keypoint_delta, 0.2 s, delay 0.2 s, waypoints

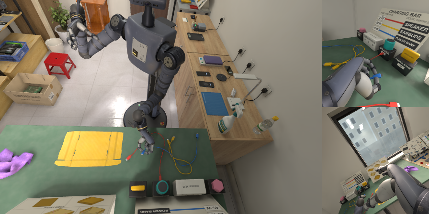R -314 433 676, 74 36 -57, -56 -14 -81, 96, tips 15 -12 123, 21 106 124, 4 106 125, -13 107 122, -28 104 102. L 8 851 268, -25 71 -66, -93 0 36, 2, tips 19 -34 106, 21 -57 108, 7 -45 62, -10 -43 55, -22 -42 51. Base. Camera 917, 10 81 58, 99 -13 0

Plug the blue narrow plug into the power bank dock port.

R500500500 L474497488531505493524505502t501490494i500511493m500500501r500500500l501501501 B500500500
